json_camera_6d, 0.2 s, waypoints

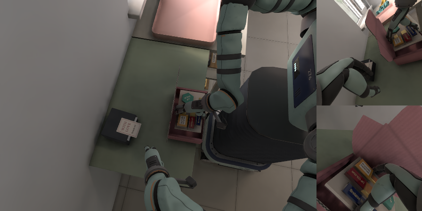R 124 36 768, 2 35 94, -98 -16 8, 81, tips 13 -17 99, 18 94 101, 3 93 103. L -11 178 621, 2 36 93, 39 86 -33, 30, tips 13 -18 105, 18 -61 105, 4 -61 105. Base. Camera 819, -2 -36 -93
{"right": {"position": [0.124, 0.036, 0.768], "rotation": [-0.179, 0.921, -0.346, -0.984, -0.162, 0.078], "gripper": 0.081, "thumb": [0.013, -0.017, 0.099], "index": [0.018, 0.094, 0.101], "middle": [0.003, 0.093, 0.103]}, "left": {"position": [-0.011, 0.178, 0.621], "rotation": [0.921, -0.369, 0.124, 0.389, 0.858, -0.335], "gripper": 0.030, "thumb": [0.013, -0.018, 0.105], "index": [0.018, -0.061, 0.105], "middle": [0.004, -0.061, 0.105]}, "base": [0.000, 0.000, 0.000]}

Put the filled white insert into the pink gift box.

{"right": {"position": [0.124, 0.036, 0.767], "rotation": [-0.179, 0.921, -0.345, -0.984, -0.162, 0.078], "gripper": 0.081, "thumb": [0.011, -0.011, 0.101], "index": [0.018, 0.080, 0.105], "middle": [0.003, 0.085, 0.104]}, "left": {"position": [-0.011, 0.178, 0.620], "rotation": [0.921, -0.369, 0.123, 0.389, 0.859, -0.333], "gripper": 0.030, "thumb": [0.013, -0.018, 0.105], "index": [0.018, -0.060, 0.105], "middle": [0.004, -0.061, 0.105]}, "base": [0.000, 0.000, 0.000]}
